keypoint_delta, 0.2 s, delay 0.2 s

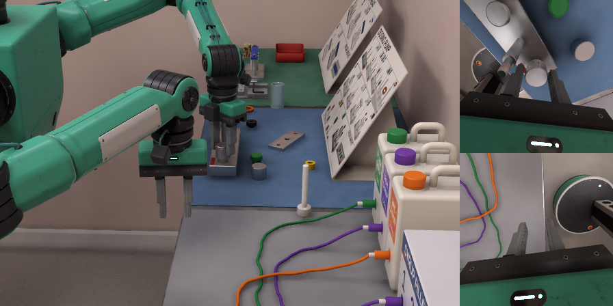R -96 604 1148, 0 100 1, -100 0 -5, 31. L -19 693 1629, 0 100 0, 70 0 -72, 41. Base. Camera 760, 0 40 92, 100 0 0

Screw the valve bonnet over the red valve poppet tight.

R500500500 L500500500518500555483499445
